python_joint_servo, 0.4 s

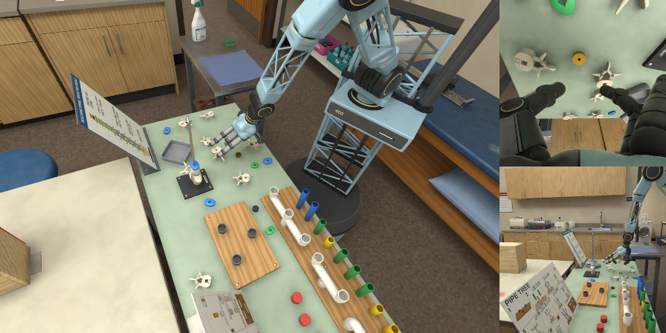R joints 15 40 -24 131 0 -1 -19, 457 -373 91, 5 -34 -94, 97 -20 12, 60, tips 0 -43 167, 30 124 157, 0 41 169, -30 124 157. Torso joints 502. Base. Camera 1106 129 934, -53 -34 -78, -62 78 8
arm.servo_j([0.260, 0.698, -0.419, 2.283, -0.006, -0.026, -0.328])
arm.gripper.move(0.060)
arm.move_thumb(0.000, -0.043, 0.167)
arm.move_index(0.030, 0.124, 0.157)
arm.move_middle(0.000, 0.041, 0.169)
arm.move_ring(-0.030, 0.124, 0.157)
torso.move(0.502)
base.move(0.000, 0.000, 0.000)

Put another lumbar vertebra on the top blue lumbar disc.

arm.servo_j([0.480, 0.759, -0.261, 2.095, -0.062, 0.062, -0.376])
arm.gripper.move(0.061)
arm.move_index(0.030, 0.125, 0.157)
arm.move_ring(-0.030, 0.124, 0.158)
